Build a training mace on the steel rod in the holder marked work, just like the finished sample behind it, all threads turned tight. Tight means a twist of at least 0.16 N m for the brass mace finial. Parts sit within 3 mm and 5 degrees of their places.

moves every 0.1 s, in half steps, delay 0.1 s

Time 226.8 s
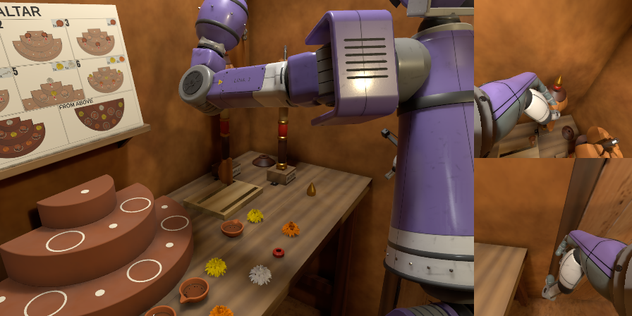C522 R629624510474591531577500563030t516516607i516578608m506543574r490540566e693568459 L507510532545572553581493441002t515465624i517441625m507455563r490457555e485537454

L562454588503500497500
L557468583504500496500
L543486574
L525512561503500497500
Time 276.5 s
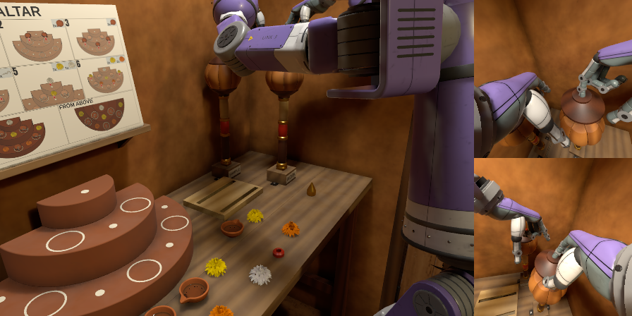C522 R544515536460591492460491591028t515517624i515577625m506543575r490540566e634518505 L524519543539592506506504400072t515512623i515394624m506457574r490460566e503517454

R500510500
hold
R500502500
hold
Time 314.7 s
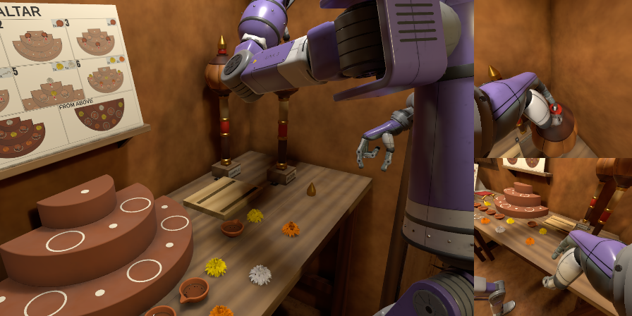C522 R597600476484591461408500539028t515517624i515577626m506543575r490540566e699546468 L540525543547583530552502414016t516475624i515432625m507455566r490458558e506532453

Lt500508500i500492500m500501503r500501503
Lt499510500i500490500m500501505r500501505
Lm500500506r500501505
Lm500500505r500501504
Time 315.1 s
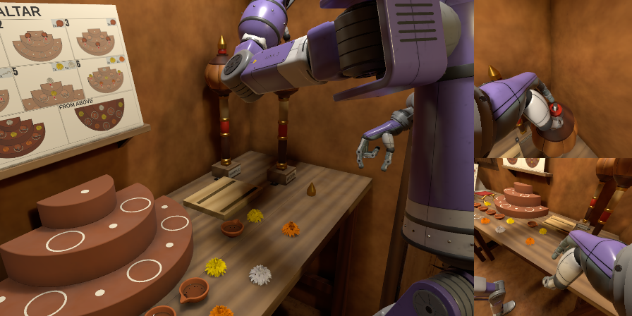C522 R597600476484591461408500539028t515517624i515577626m506543575r490540566e699546468 L540525543547583530552502414027t516482624i515424625m507456568r490459561e506532453

Lr500501503
Lt500502500i500498500m500501502r500500502
Lt500507501i502492501m499500512
Lt500515501i505483501m498486535
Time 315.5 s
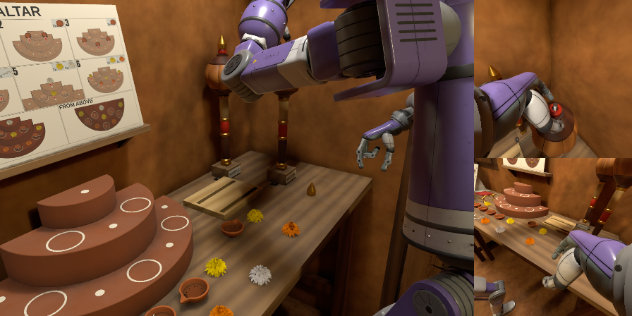C522 R597600476484591461408500539028t515517624i515577626m506543575r490540566e699546468 L540525543547583530552502414034t515487624i515419626m507457574r490460566e506532453

Lt500521499i506482500m499463547
Lt500519498i506484498m501442537
Li504490498m502456516
Lm501471502
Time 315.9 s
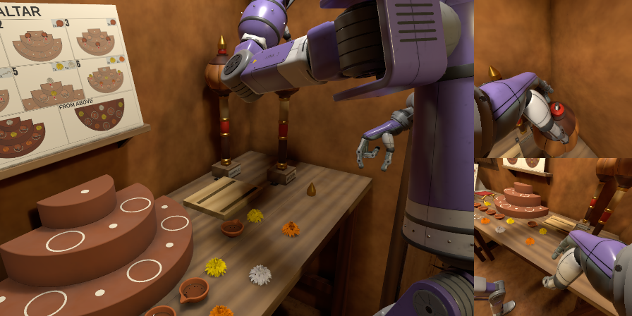C522 R597600476484591461408500539028t515517624i515577626m506543575r490540566e699546468 L540525543547583530552502414091t515510624i522397625m506412626r490460566e506532453

hold
hold
L490480493t500493502i501503501m500504500
L478460482499504501500t500487501i501509500m500511500
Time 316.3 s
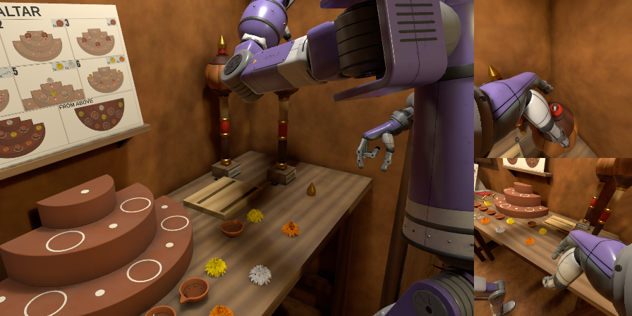C522 R597600476484591461408500539028t515517624i515577626m506543575r490540566e699546468 L540525543547583530552501414096t515512623i523396625m506394625r490460566e506532453

L465462464497514506500t500484501i500511500m500513500
L459484450495526509500t500489500i500510499m500512500
L461510445495534511500t500490500i500510500m500512500
L467530444496536513500t500495500i500512500m500512500
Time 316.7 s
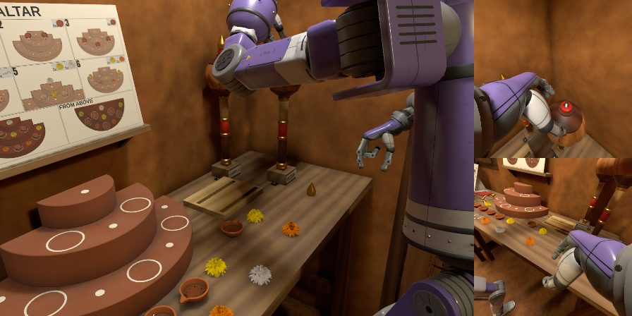C522 R597600476484591461408500539028t515517624i515577626m506543575r490540566e699546468 L533519535546586522540502409071t515496625i524409625m506409625r490460566e501529450

L471544446495538514500t500495500i500506500m500505500
L476544450495536514500t500496500i500505500m500504500
L477548451496536513500
L480550451498536514500t499500500i500501500m500501500
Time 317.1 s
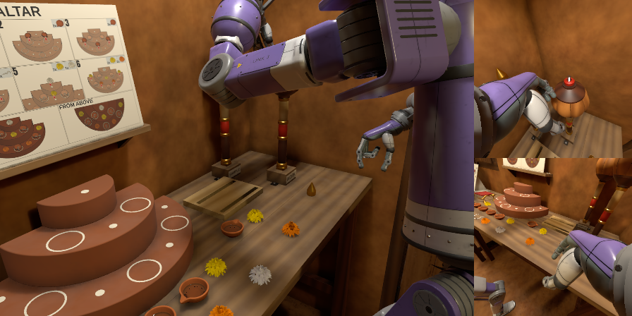C522 R597600476484591461408500539028t515517624i515577626m506543575r490540566e699546468 L527528523541591508515502401056t515489625i524418625m506418625r490460566e495533441

L484554452498538514500t500495500i500503500m500503500r500500499
L487556455499538513500t500499500i500501500m500501500r500500501
L490560458502536513500t500497500i500502500m500502500r500501500
L494562459502536513500t500501500i500499500m500499500r500500501
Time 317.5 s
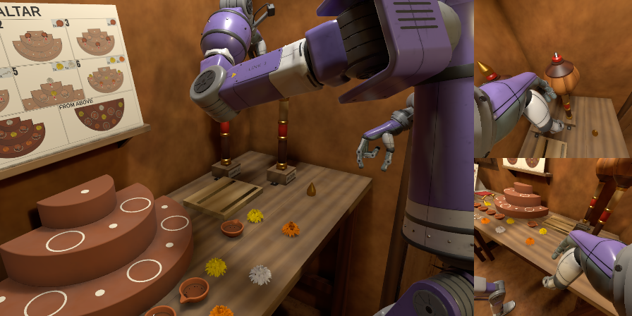C522 R597600476484591461408500539028t515517624i515577626m506543575r490540566e699546468 L523540513532595498487502401051t515486625i524421625m506420625r490460566e490538433

L499568460500536514500
L504570463502536513500
L510576466505536513500
L515582470505536513500
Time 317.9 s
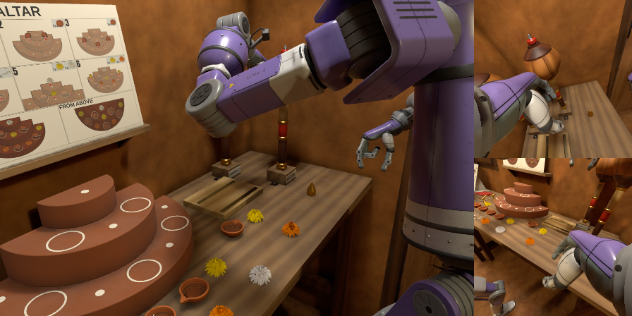C522 R597600476484591461408500539028t515517624i515577626m506543575r490540566e699546468 L523554505521597493461502408052t515487625i524420625m506420625r490460567e489544425

L522588474505536513500
L530596479506536511500
L538602483507536510500
L543602489507536510500
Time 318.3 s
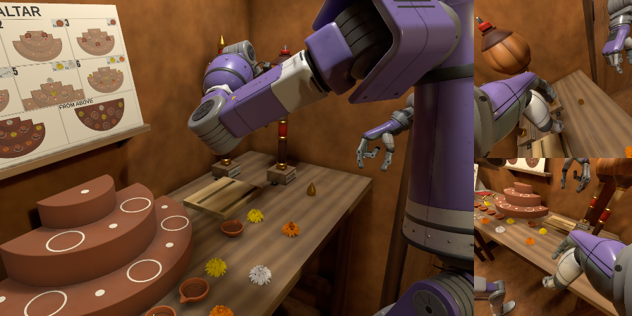C522 R597600476484591461408500539028t515517624i515577626m506543575r490540566e699546468 L528573499511599493439501421052t515487625i524420625m506420625r490460567e490551419

L551604495507534510500
L555602502506530508500
L560596512507526507500
L567592519506522505500
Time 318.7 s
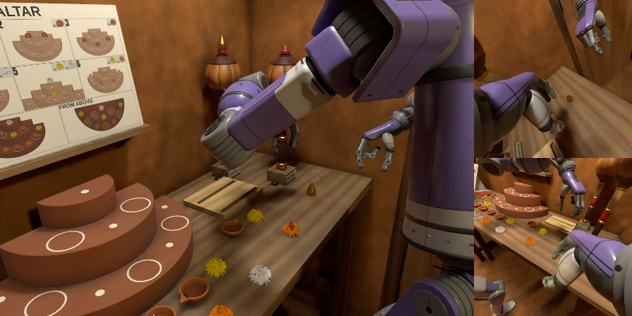C522 R597600476484591461408500539028t515517624i515577626m506543575r490540566e699546468 L538595499503600496422500438052t515487625i524420625m506420625r490460567e496559418

L572580529506516505500
L575574537506512503500
L575568546504508501500
L569564546
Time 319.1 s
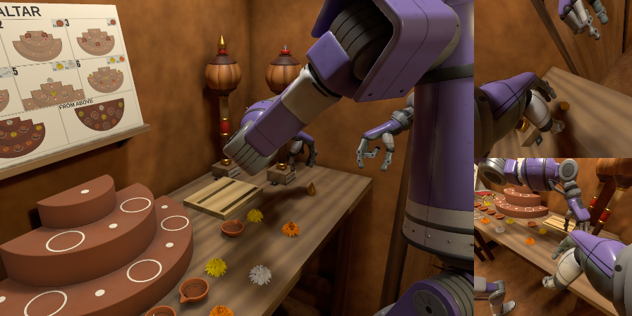C522 R597600476484591461408500539028t515517624i515577626m506543575r490540566e699546468 L553612506500600500415500448052t515487625i524420625m506420625r490460567e507566425

L549560532
L525554518
L507534507
hold
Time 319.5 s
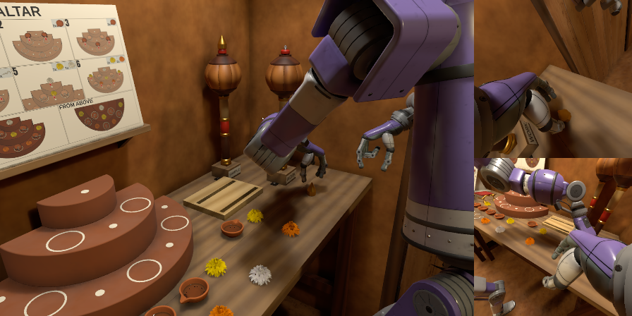C522 R597600476484591461408500539028t515517624i515577626m506543575r490540566e699546468 L562625512500600500414500448052t515487625i524420625m506420625r490460567e518569432

hold
L500500500500500500500
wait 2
L500514500t500497500i500503500m500503500
L500530500t500495500i500505500m500505500
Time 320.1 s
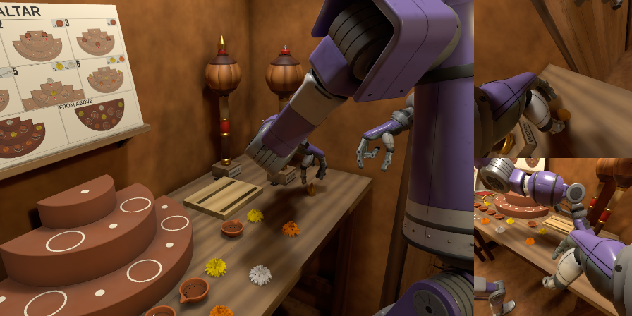C522 R597600476484591461408500539028t515517624i515577626m506543575r490540566e699546468 L562626512500600500414500448052t515487625i524420625m506420625r490460567e519570432

L501542499t500495500i500505500m500505500
L500544500t500495500i500504500m500505500
L500538500t500498500i500501500m500501500r500500499
L500530500t500493499i500504499m500503499r500500498
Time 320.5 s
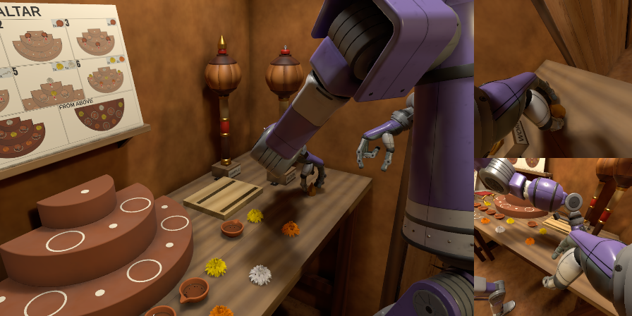C522 R597600476484591461408500539028t515517624i515577626m506543575r490540566e699546468 L562635512500600500414500448040t515481625i524426625m506426625r490460566e523571432

L500518500t500499500i500501500m500501500r500500499
Lt500495499i500503500m500503500
Lt500502500i500499500m500500501r500500501
Li500499500m500499500
Lt500499500i500502500m500502500
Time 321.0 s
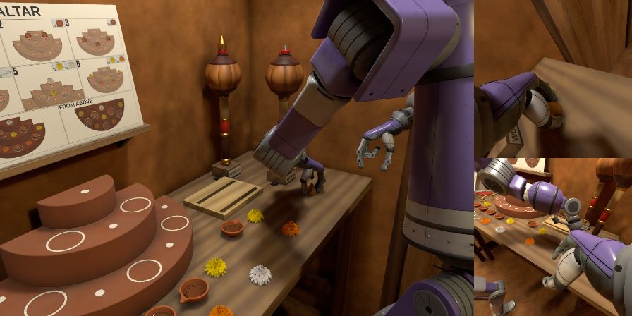C522 R597600476484591461408500539028t515517624i515577626m506543575r490540566e699546468 L562637512500600500414500448036t515479624i524427625m506427625r490460566e524571432

L500502500t500492500i500509500m500509500
Lt500489500i500511500m500512500
L500502500500502500500t500489500i500510500m500510500
Lt500498499i500500499m500499499
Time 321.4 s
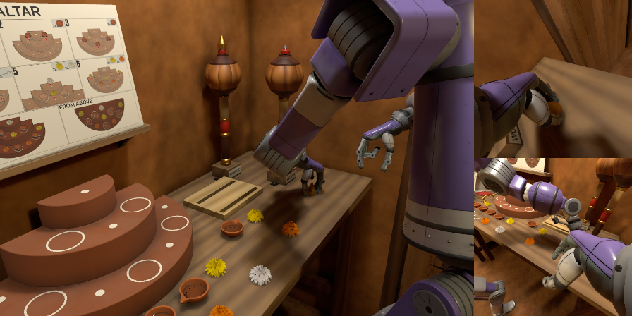C522 R597600476484591461408500539028t515517624i515577626m506543575r490540566e699546468 L563637512500600500414500449023t515474625i524435626m506436626r490460566e524571433

Lt501492497i499501498m500501497r500500498
Lt501487496i499504498m500503497r500500497
Lt501488497
Lt501488497i499507498m500506498r500500497
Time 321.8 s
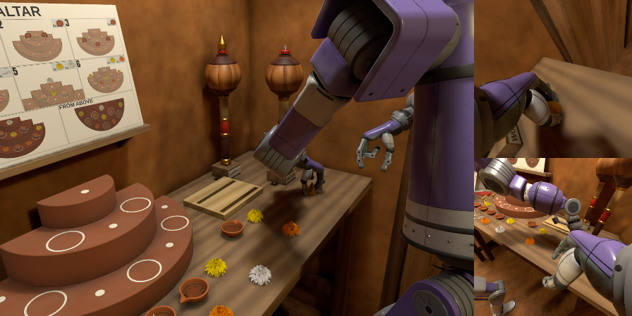C522 R597600476484591461408500539028t515517624i515577626m506543575r490540566e699546468 L562637512500600500414500449023t515472624i524433625m506434625r490460564e524571433

Li499508498m500507498r500500497
hold
Lr500500497
hold
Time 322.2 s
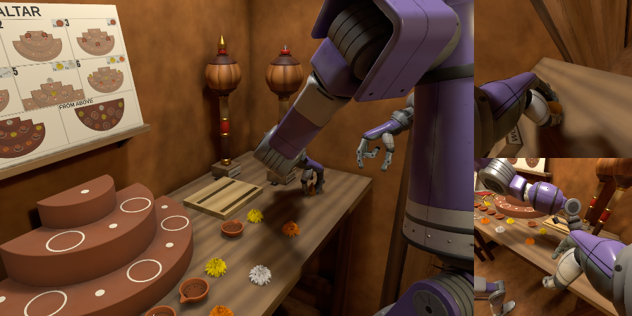C522 R597600476484591461408500539028t515517624i515577626m506543575r490540566e699546468 L562637512500600500414500449023t515472624i524434625m506435625r490460561e524571433

hold
L500476500r500499498
L500448500e473490497
L499416501
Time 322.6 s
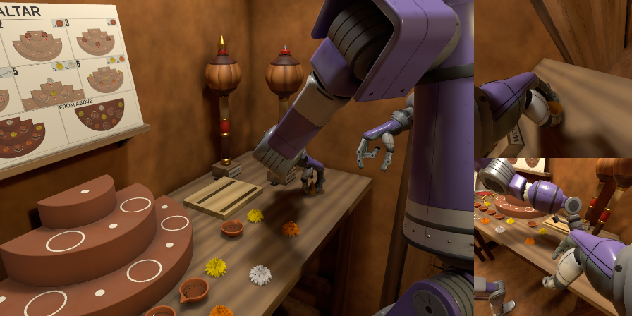C522 R597600476484591461408500539028t515517624i515577626m506543575r490540566e699546468 L563634512500600500414500449023t515472624i524434625m506435625r490459558e523571432

L499398501500498500500r500499499
L497386503500496500500
L497386503499494499500
L497388506499492499500
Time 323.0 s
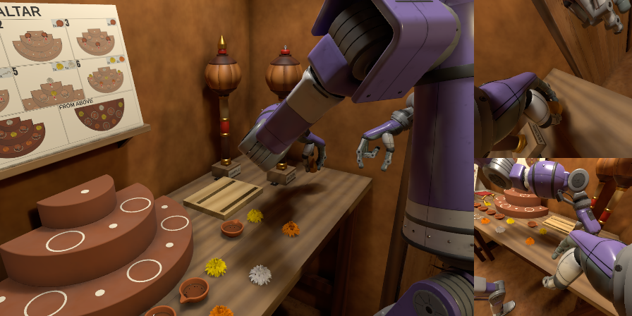C522 R597600476484591461408500539028t515517624i515577626m506543575r490540566e699546468 L562613512500600501415500447022t515472624i524434625m506435625r490458557e515567432

L496382507500492500500
L496384507500492500500
L496384507499490499500
L495384506499490499500
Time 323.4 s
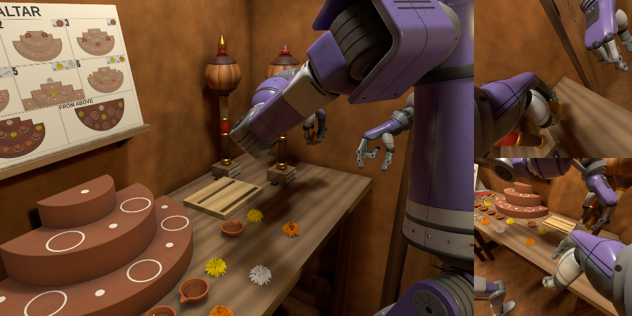C522 R597600476484591461408500539028t515517624i515577626m506543575r490540566e699546468 L561589513500600501419500442022t515472624i524434625m506435625r490458556e511561436

L495388506499492499500
L496388507500492500500
L496386507499492501500
L497384506499490501500
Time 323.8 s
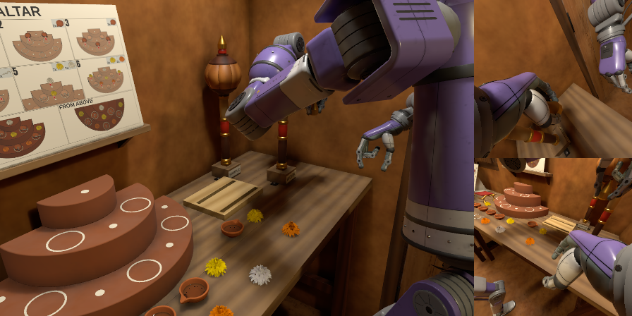C522 R597600476484591461408500539028t515517624i515577626m506543575r490540566e699546468 L560561515500600500423500436022t515472624i524434625m506435625r490458556e508549445

L497386506500490500500
L496386504500492500500
L495386506500492500500
L495384506500492500500t502487497m500505499r500499499
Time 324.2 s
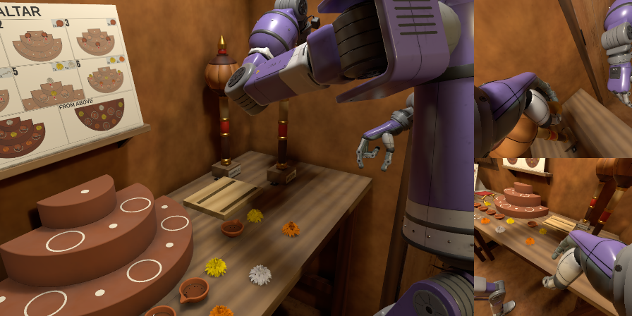C522 R597600476484591461408500539028t515517624i515577626m506543575r490540566e699546468 L559540516500600500427500432022t515472624i524434625m506435625r490458556e508539451

L496388504500490500500
L496394504500490500500e505420524
L492402509500492500500e496412513
L478430529500492500500e497426509
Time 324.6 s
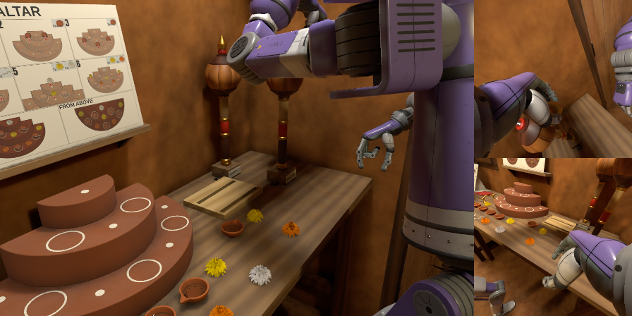C522 R597600476484591461408500539028t515517624i515577626m506543575r490540566e699546468 L558517517500600500432500427023t516472624i524434625m507435625r490457556e510523458

L463454551501492499500e507444510
L453482571500492500500e517462511
L446494584501490501500e522458512
L448508582500492500500e520456508
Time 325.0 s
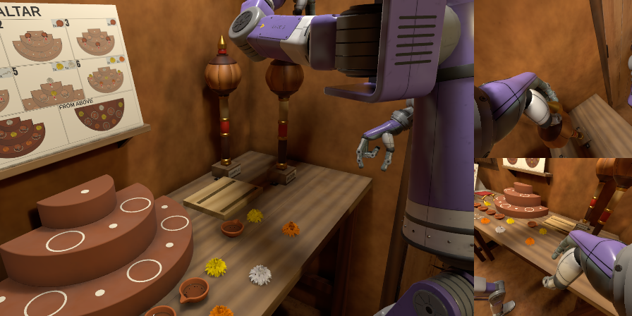C522 R597600476484591461408500539028t515517624i515577626m506543575r490540566e699546468 L549509531500600499437500422023t516472624i524434625m507435625r490457556e513507461

L447512577503492500500e523456511
L461522554
L480534530501496501500
L492526514
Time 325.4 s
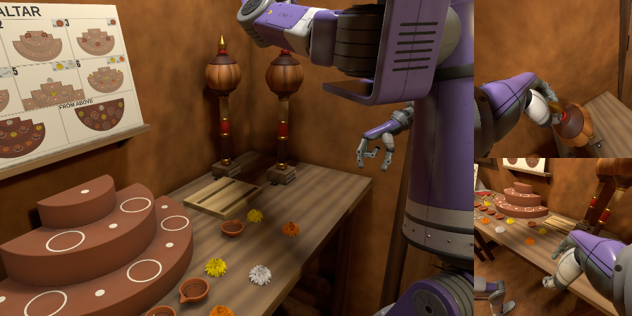C522 R597600476484591461408500539028t515517624i515577626m506543575r490540566e698546468 L541514542501600499440500420023t516472624i524434625m507435625r490457556e517502462

hold
L500500500
hold
hold
L500500500
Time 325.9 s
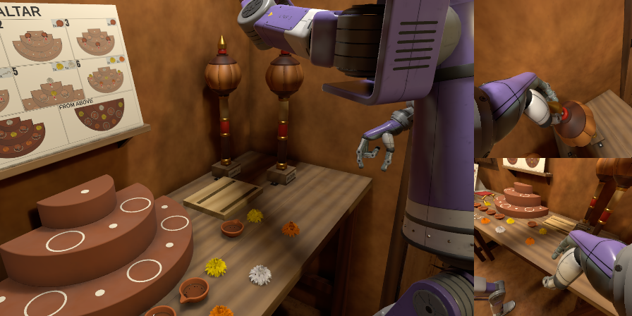C522 R597600476484591461408500539028t515517624i515577626m506543575r490540566e699546468 L541515543500600500441500420023t516472624i524434625m507435625r490457556e516503462

L499504501
L497506503
L499508501
L500510500
L500510500
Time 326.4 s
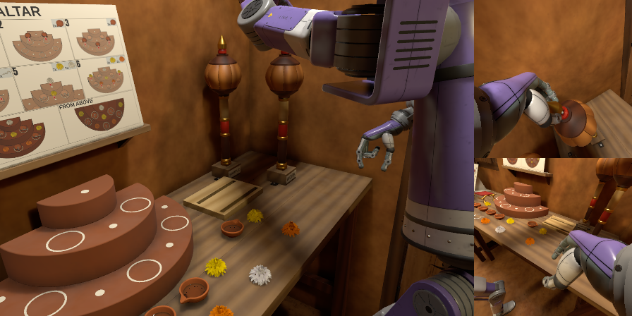C522 R597600476484591461408500539028t515517624i515577626m506543575r490540566e699546468 L541517544500600500440500420023t516472624i524434625m507435625r490457556e516504462

L500508500
L500508500
L500510500
hold
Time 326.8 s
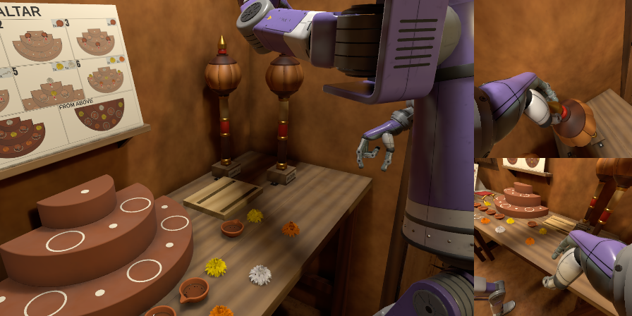C522 R597600476484591461408500539028t515517624i515577626m506543575r490540566e699546468 L541519544500600500440500420023t516472624i524434625m507435625r490457556e516506462

hold
L500500500
hold
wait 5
Le487484491
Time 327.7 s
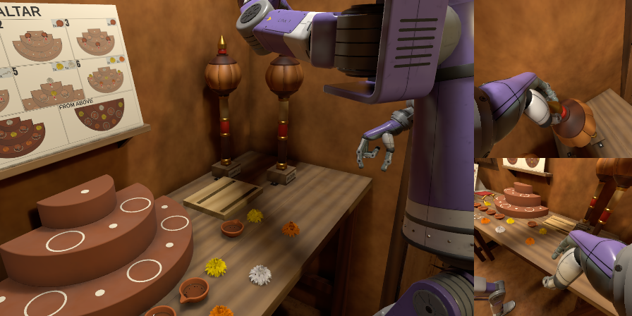C522 R597600476484591461408500539028t515517624i515577626m506543575r490540566e699546468 L541519544500600500440500420022t516472624i524434625m507435625r490457556e516506462

Le480474487
Le481470485
Le485472486
Le487470485
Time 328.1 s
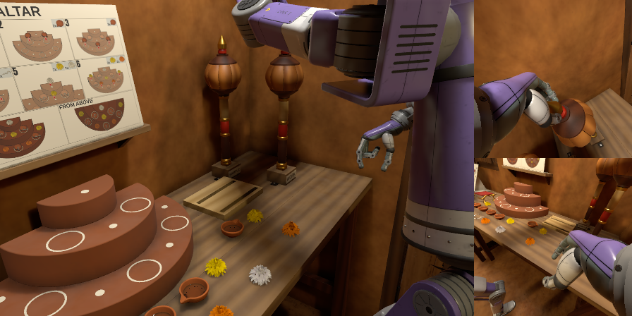C522 R597600476484591461408500539028t515517624i515577626m506543575r490540566e699546468 L541519544500600500440500420022t516472624i524434625m507435625r490457556e512500460

Le488470486
Le493474488
hold
hold
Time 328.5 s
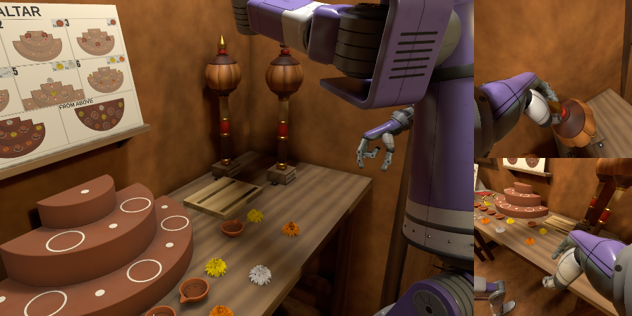C522 R597600476484591461408500539028t515517624i515577626m506543575r490540566e699546468 L541519543500600500441500420023t516472624i524434625m507435625r490457556e511496458

L499500501
hold
Lt500487497i499507499m499506498
Lt500488497
L501502499500492500500t500494499i499503499m500503499
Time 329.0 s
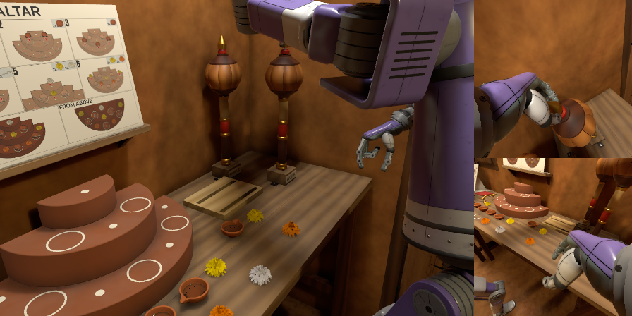C522 R597600476484591461408500539028t515517624i515577626m506543575r490540566e698546468 L540519544500600500440500420022t516472624i524434625m506435625r490457556e511495458

L501502499501482501500t501500500i500500499m501500500
L500502497501458501500t501501500i500499500m501499500
L499502499500428500500t501502500i500498500m500498500
L501502499499410499500t501502500i500498500m500498500
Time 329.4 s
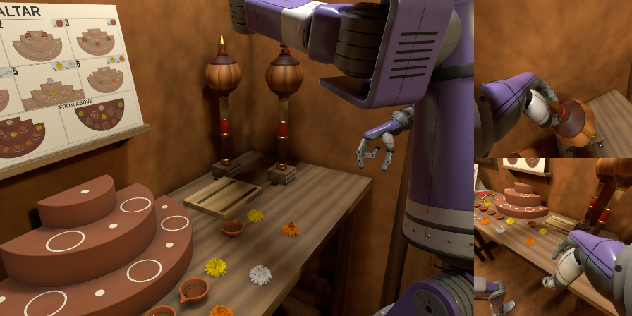C522 R597600476484591461408500539028t515517624i515577626m506543575r490540566e698546468 L541519543499600500453500411025t515473624i524433625m507434626r490457556e508495456

L503500500501402499500e508460494
L504498501501402499500i500499500
L503498500500404500500m500499500
L501500501500402500500t499500500i500501500r500502505
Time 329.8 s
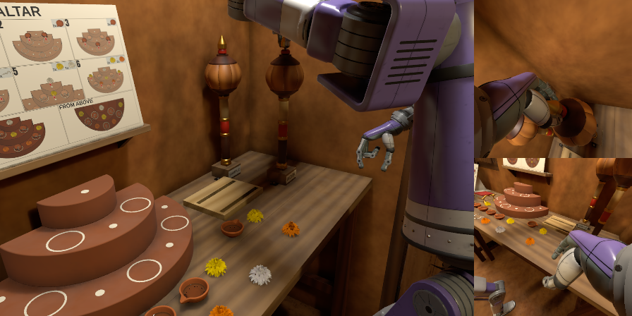C522 R597600476484591461408500539028t515517624i515577626m506543575r490540566e698546468 L541519543500600500519500402029t516475624i524431625m507432626r490457556e509488455

L503500503500402500500i500501500r500503506
L503500503500402500500r500502508
L501500501500402500500i500499500e613494540
L503500500500426500500
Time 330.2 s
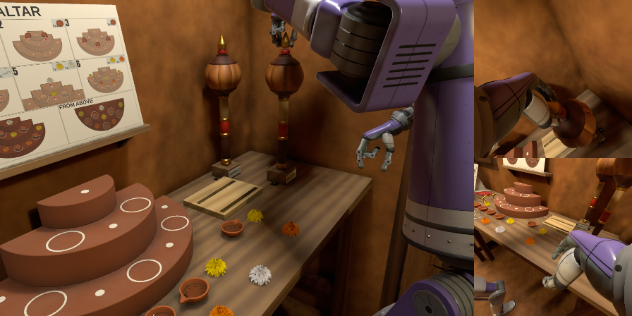C522 R597600476484591461408500539028t515517624i515577626m506543575r490540566e698546468 L541519544500600501578500438029t515475624i524432625m507431626r490460562e525485462

L504500498500466500500
Lr500500501
hold
L500500500t500499500m500501500r500500501
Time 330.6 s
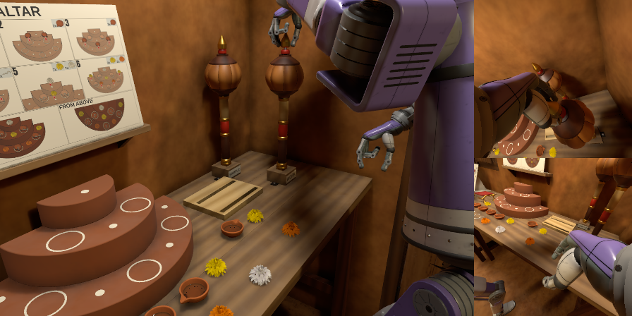C522 R597600476484591461408500539028t515517624i515577626m506543575r490540566e698546468 L541519544500600501594500467030t515475624i524430625m507431626r490459565e537485466

Lt500495500i500506500m500506500
Lt500495500i500511500
Lt500495500i500507500m500506500
Lt501492498i499502499m499504498
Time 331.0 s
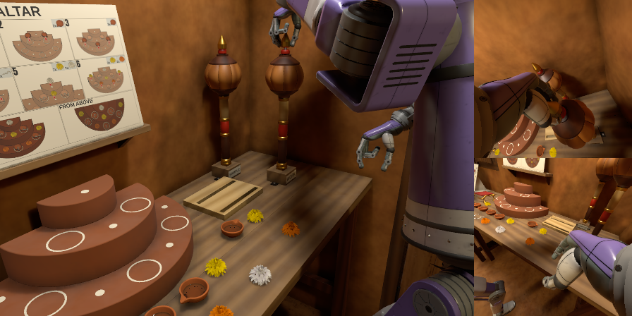C522 R597600476484591461408500539028t515517624i515577626m506543575r490540566e698546468 L541519544500600501594500467024t515474625i525434626m507434626r490459566e537485466

Lt502478493i498506497m499509496r500500498
Lt503472490i498510496m499511494r500500497
L500500500500506500500i498512496m500512494
L499500499500518500500t503474491i498513496m500514494r500500497
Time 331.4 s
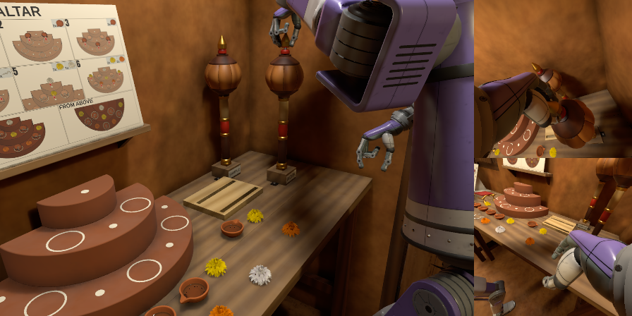C522 R597600476484591461408500539028t515517624i515577626m506543575r490540566e698546468 L541519544500600501594500467021t515471624i524435625m506435626r490459564e537485466

L497500500500546500500i497514496r500500497
L497500500499580501500t502473490
L499500499500602500500t502471488i497515495m499515494r500500497e394504458
L499500499500610500500t502467486i498517494m499516493
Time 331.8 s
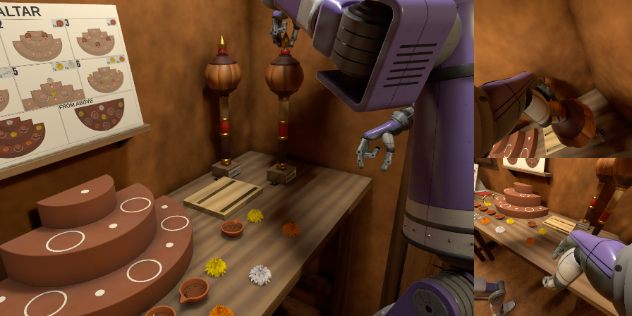C522 R597600476484591461408500539028t515517624i515577626m506543575r490540566e699545468 L541519544499600500579501438021t516471624i524435625m507436625r490459560e525484462

L499500499499610499500t502466485m499517492r500499497
L497500500499610499500i497518494e441532472
L497500500500610500500
L497500500501608499500r500499499
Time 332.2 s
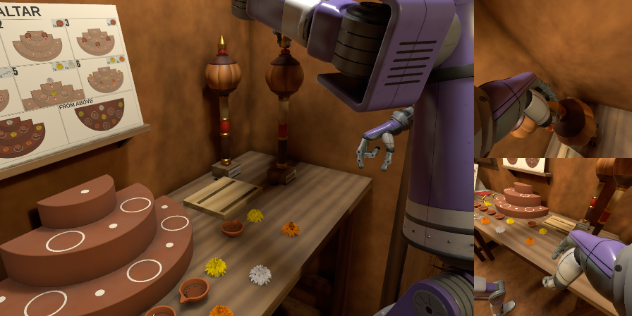C522 R597600476484591461408500539028t515517624i515577626m506543575r490540566e699546468 L541519543500600499512500401020t516470624i525435625m506436625r490459557e509489455

L497500500501602499500
L499500501500592500500
L500500503500584500500
L501500501500552500500
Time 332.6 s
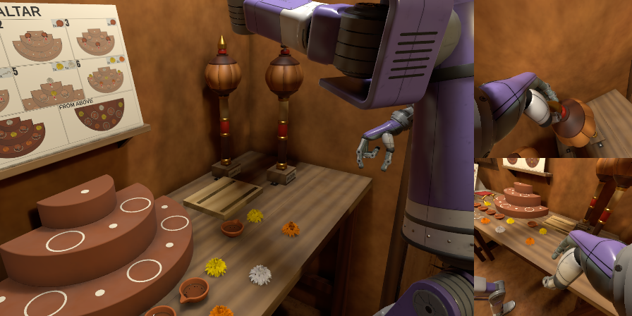C522 R597600476484591461408500539028t515517624i515577626m506543575r490540566e699546468 L540519543499600500442500419020t517470624i524435625m506436625r490458556e510496457

Lt500467486r500499500
hold
L499500499500500500500
hold
